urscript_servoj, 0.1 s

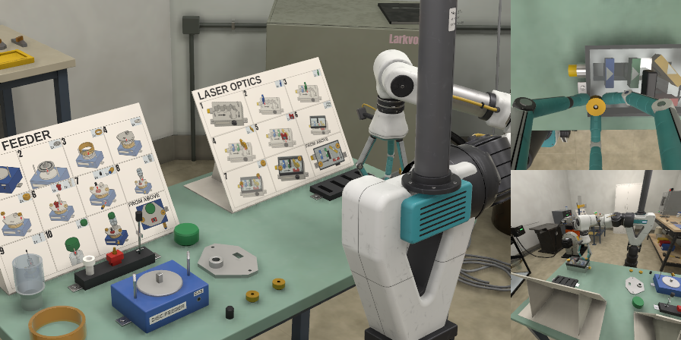R joints 55 77 -36 135 94 -106 171, 424 -358 86, -1 1 -100, -46 -89 0, 20, tips 0 -16 199, 14 8 199, -15 8 199. Torso joints 291. Base. Camera -759 923 946, 72 -55 -42, -61 -79 1
servoj([0.9571, 1.3415, -0.6358, 2.3480, 1.6427, -1.8531, 2.9931])
rq_move(226)
set_thumb([0.000, -0.016, 0.199])
set_index([0.014, 0.008, 0.199])
set_middle([-0.015, 0.008, 0.199])
set_torso([0.291])
set_base([0.000, 0.000, 0.0000])

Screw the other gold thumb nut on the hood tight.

servoj([0.9591, 1.3365, -0.6369, 2.3522, 1.6366, -1.8602, 2.9646])
rq_move(247)
set_thumb([0.000, -0.009, 0.197])
set_index([0.005, 0.003, 0.196])
set_middle([-0.006, 0.002, 0.196])
